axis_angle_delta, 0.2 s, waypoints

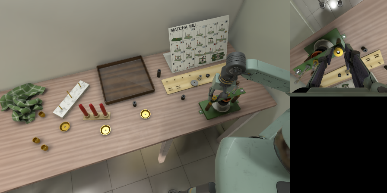R 527 94 164, 0 0 -100, 9 100 0, 32. Base. Camera 30 364 941, 50 8 -86, 14 -99 -1

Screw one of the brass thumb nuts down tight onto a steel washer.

position: 0.0 0.0 0.0; rotation: 0.01 0.02 1.00 28.5
base: 0.0 0.0 0.0
